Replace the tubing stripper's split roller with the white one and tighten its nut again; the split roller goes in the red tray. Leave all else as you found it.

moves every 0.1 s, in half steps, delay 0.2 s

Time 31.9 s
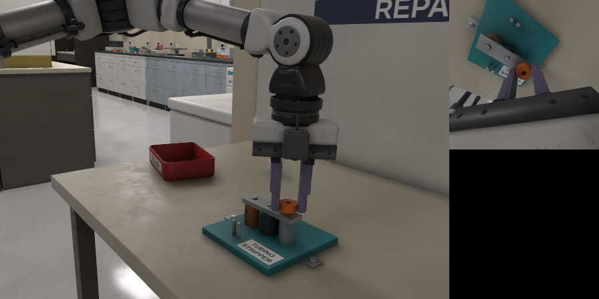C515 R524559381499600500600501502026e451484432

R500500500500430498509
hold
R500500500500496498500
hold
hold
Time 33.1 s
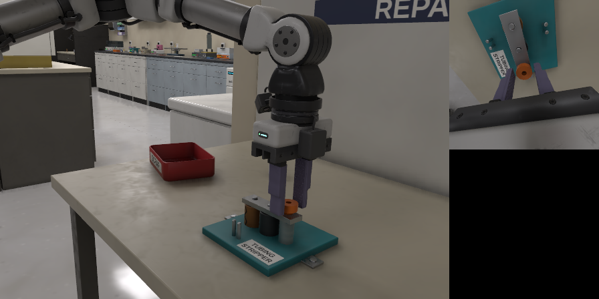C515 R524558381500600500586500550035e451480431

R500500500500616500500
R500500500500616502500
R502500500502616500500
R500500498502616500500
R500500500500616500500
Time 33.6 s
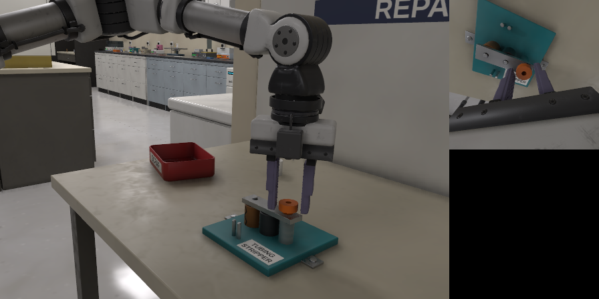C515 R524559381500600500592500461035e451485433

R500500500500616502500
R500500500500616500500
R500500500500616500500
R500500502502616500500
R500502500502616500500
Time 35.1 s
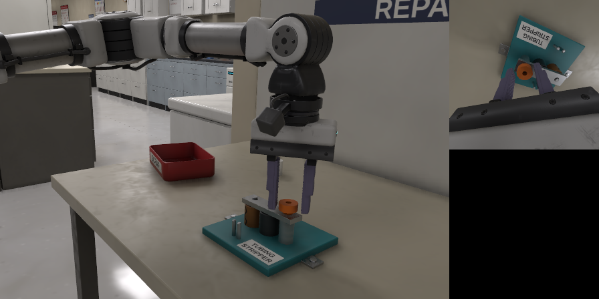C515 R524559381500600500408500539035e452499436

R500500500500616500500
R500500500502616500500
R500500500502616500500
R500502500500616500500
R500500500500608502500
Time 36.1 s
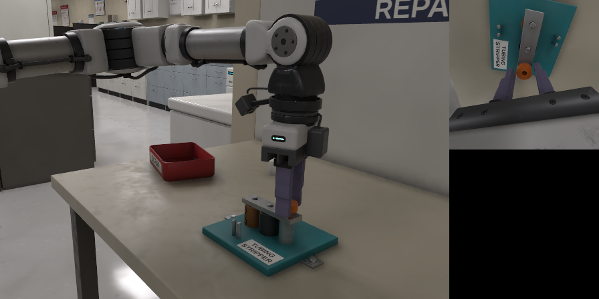C515 R524559381500600500549500587035e453503437

hold
hold
hold
hold
R500500500500492500500
R500500500498452500500e498504502
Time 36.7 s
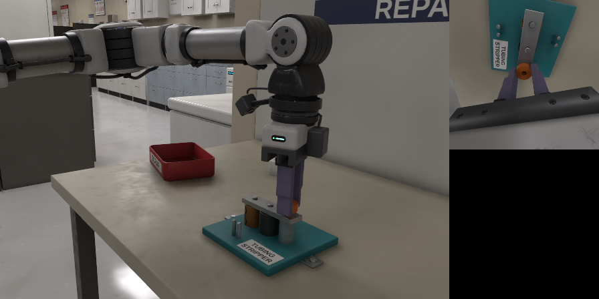C515 R524559381500600500549499587025e453503437

R500500500498410500500
R500500500498390500500
R500500500500386500500
R500500500500384500500
R500500498498384498500
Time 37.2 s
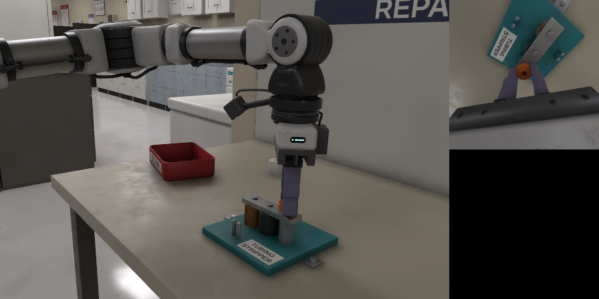C515 R524559381500600500488500599025e453502437

R500500498500384498500
R500500498498384498500
R500500498498384498500
R500500498498384498500
R500500498498384498500e500496500
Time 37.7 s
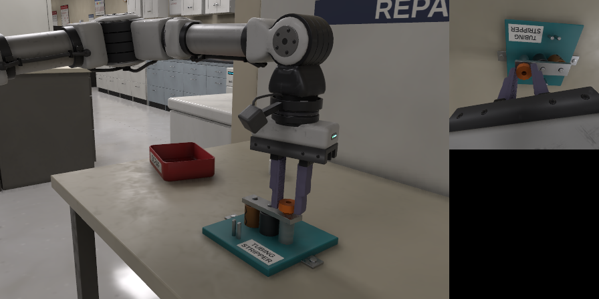C515 R524559381499600500408499539025e453499436

R502500498500384498500
R502500498500384498500
R502500498500382498500
R502500498500382496500
R502500498500384496500
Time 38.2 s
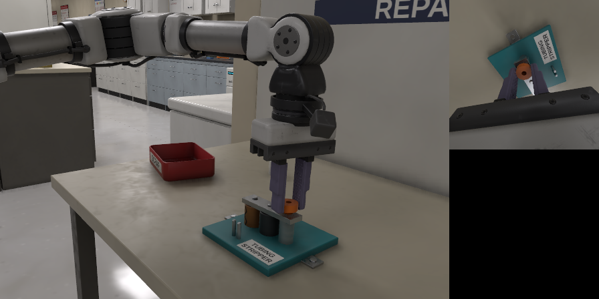C515 R524559381499600500420499440025e452496436

R502500498500384498500
R502500498500384498500
R502500498500384498500
R502500498500384498500
R502500498500384498500
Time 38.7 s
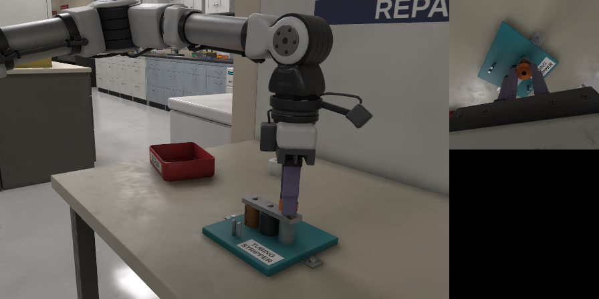C515 R524558381499600500502500400025e452493435

R502500498500384498500
R502500500500384498500
R502500500500384498500
R502500500500384498500
R502500500500384498500
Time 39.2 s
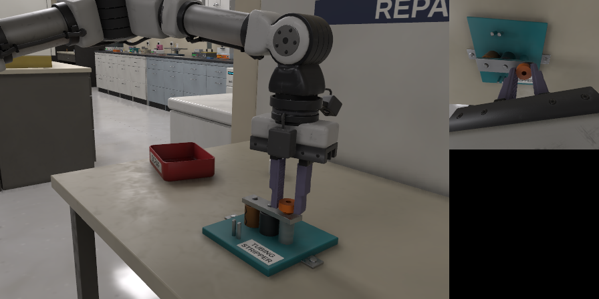C515 R524558381499600500592501461025e451486433

R502500500500384498500
R500500500500392498511
R500500500500430498500
hold
R500500500502496498500
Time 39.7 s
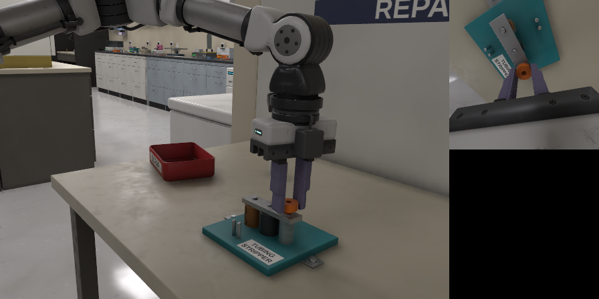C515 R524558381499600500587501550025e451481431

hold
hold
R500500500
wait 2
R500500500500546500500
R500500500500592500500
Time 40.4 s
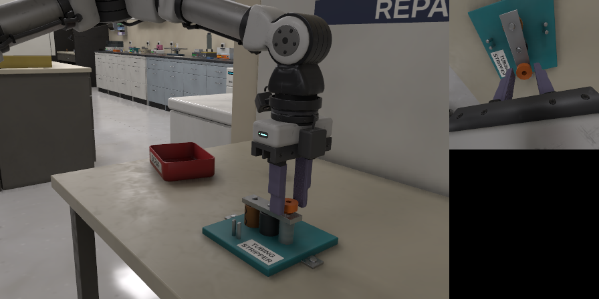C515 R524558381500600500580500560036e451479430

R500500500500614502500
R500500500500616502500
R502500500500616500500
R500500500502616500500
R500500500502616500500
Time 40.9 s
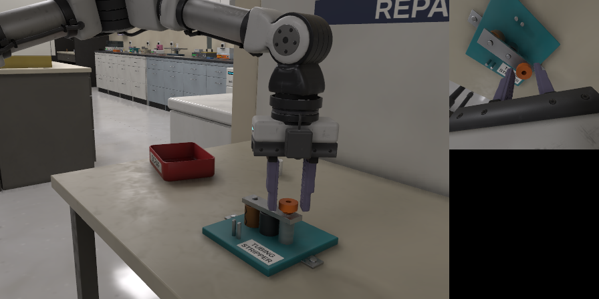C515 R524558381500600500600500491036e451484433

R500500500500616500500
R500500500500616500500
R500500500500616500500
R500500500502616500500
R500500502502616500500
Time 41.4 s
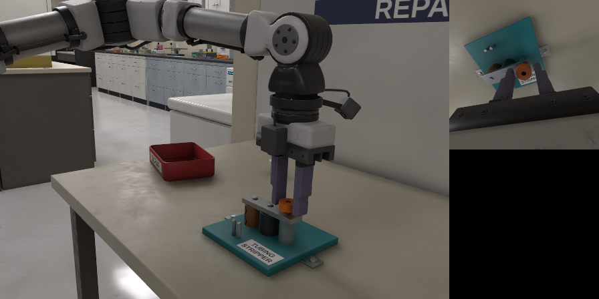C515 R524558381500600500532500405036e452491435

R500500500500616502500
R500500500500616502500
R500502500500616500500
R500500500502616500500
R500500500502616500500
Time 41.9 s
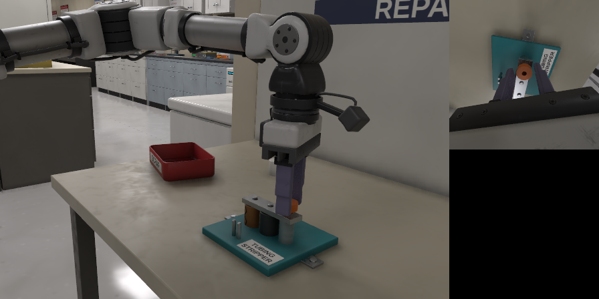C515 R524558381500600500434500425036e452496436

R500500500500616500500
R500500500500616502500
R500500500502616502500
R500500500502616500500
R500500500500616500500
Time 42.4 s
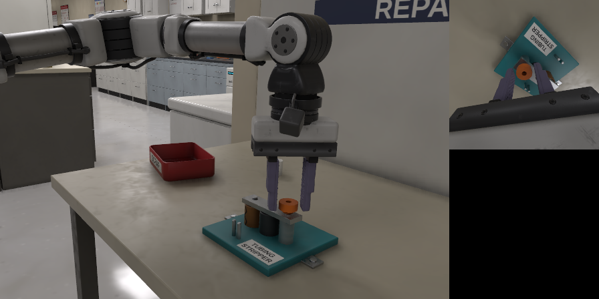C515 R524558381500600500400500509036e452498437

R500500500500616500500
R500500500502616500500
R500500500502616500500
R500500500502616502500
R500502500502616502500
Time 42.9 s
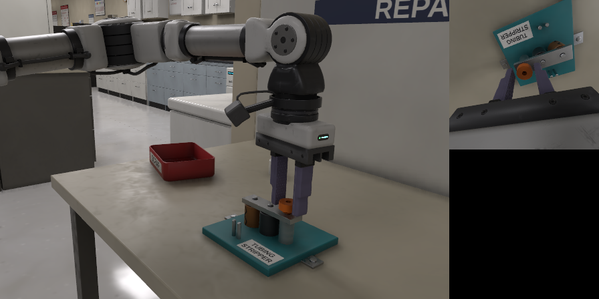C515 R524558381500600500458500591036e453501437

R500500500500608502500
R500500500500570500500
R500500500500528500500
R500500500
R500500500500500500464
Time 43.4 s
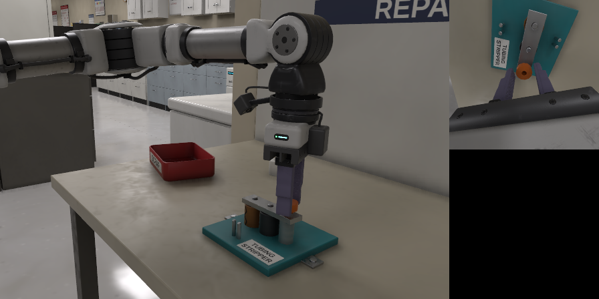C515 R524558381500600500548500588036e453503437

hold
hold
hold
hold
hold
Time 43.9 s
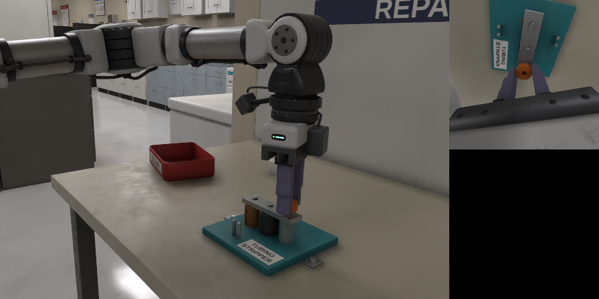C515 R524558381500600500549500587027e453503437

R500500500500492500500
R500500500500454500500
R500500500500410500500e500500500
R500500500500388500500
R500500500498384498500
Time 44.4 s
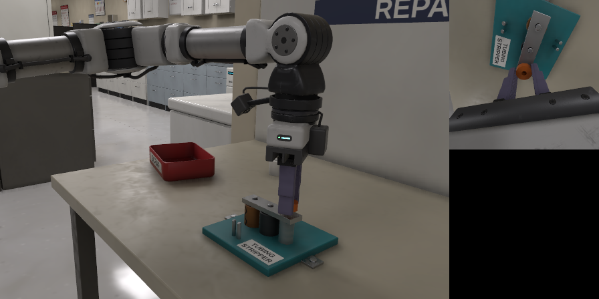C515 R524558381500600500528500596026e453503437

R500500500498384498500
R500500498500384500500
R500500498498384500500
R500500498498384498500
R500500498498384498500
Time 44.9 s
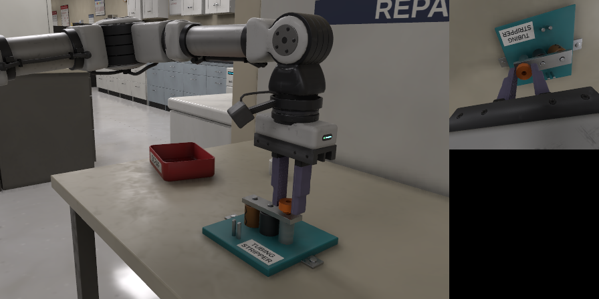C515 R524558381500600501432499573026e453501437

R500500498498384498500
R500500498498384498500
R502500498498384498500
R502500498500384498500
R502500498500384496500
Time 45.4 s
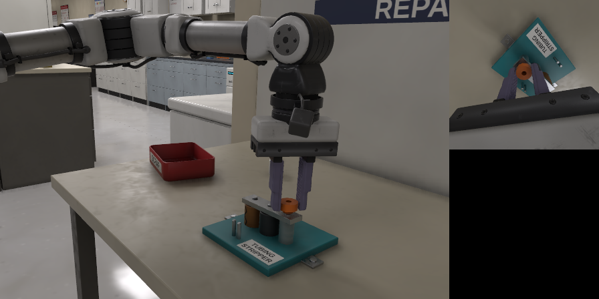C515 R524558381499600500406499467026e453497436

R502500498500384496500
R502500498500384496500
R502500498500384498500
R502500498500384498500
R502500498500384498500
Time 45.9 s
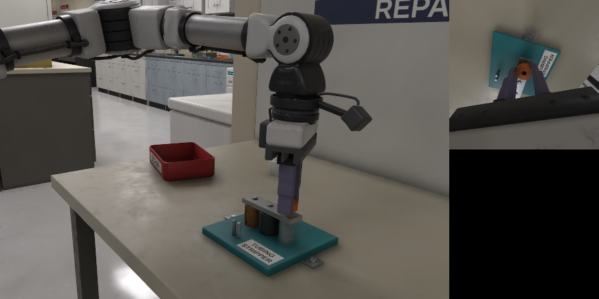C515 R524558381499600500481500402026e452493435

R502500498500384498500e496486498
R502500498500384498500
R502500498500384498500
R502500498500384498500
R502500500500384498500
